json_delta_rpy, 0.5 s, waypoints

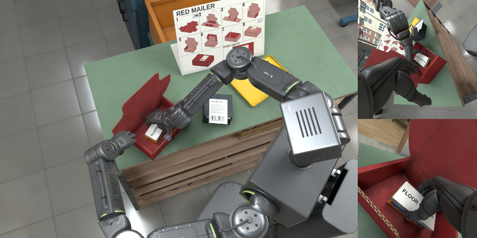R 538 17 50, 0 0 -100, 99 14 0, 51, tips 12 6 105, 17 69 105, 3 69 105, -10 69 102, -23 65 92. L 549 188 159, 26 -2 -97, 16 99 2, 72, tips 13 3 104, 18 -81 105, 3 -82 105, -11 -82 102, -23 -82 89. Base. Camera 165 423 1246, 24 -37 -90, -81 -58 2

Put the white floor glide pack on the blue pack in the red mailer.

{"right": {"position": {"x": -1.6, "y": -5.7, "z": 29.1}, "rotation": {"roll": -0.5, "pitch": -0.1, "yaw": 1.0}, "grip": 0.81, "thumb": {"thumb_x": 0.4, "thumb_y": -8.8, "thumb_z": -0.1}, "index": {"index_x": 0.0, "index_y": 10.2, "index_z": 0.0}, "middle": {"middle_x": 0.0, "middle_y": 9.9, "middle_z": 0.0}, "ring": {"ring_x": 0.0, "ring_y": 11.8, "ring_z": 0.0}, "little": {"little_x": 0.0, "little_y": 11.8, "little_z": -1.0}}, "left": {"position": {"x": -0.1, "y": 0.1, "z": 0.0}, "rotation": {"roll": 0.1, "pitch": 0.0, "yaw": 0.0}, "thumb": {"thumb_x": 0.1, "thumb_y": -0.1, "thumb_z": 0.0}, "index": {"index_x": -0.1, "index_y": -0.2, "index_z": 0.0}, "middle": {"middle_x": 0.1, "middle_y": 0.7, "middle_z": -0.1}, "ring": {"ring_x": -0.1, "ring_y": -0.2, "ring_z": 0.0}, "little": {"little_x": 0.2, "little_y": 0.4, "little_z": 0.4}}, "base": {"forward": 0.0, "left": 0.2, "turn_left": 0.0}}
